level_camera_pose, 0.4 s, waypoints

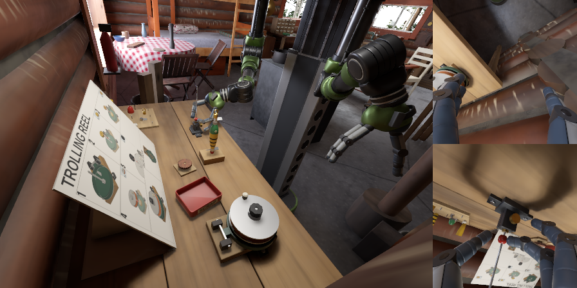R -44 422 742, -61 65 -46, 76 33 -56, 43, tips 0 -30 140, 12 52 147, -12 9 137. L 387 284 354, -8 96 -26, 96 1 -26, 126, tips 0 75 145, 12 -74 147, -12 -74 147. Base. Camera 1318, 5 59 81, 100 -9 0
R489606435439565454576533444043t500500500i500500500m500500500 L597571339492596474596501474126t500500500i500500500m500500500 B500500500

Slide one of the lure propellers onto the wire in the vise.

R496594440439565454576533444045t500496502i500504501m500495500
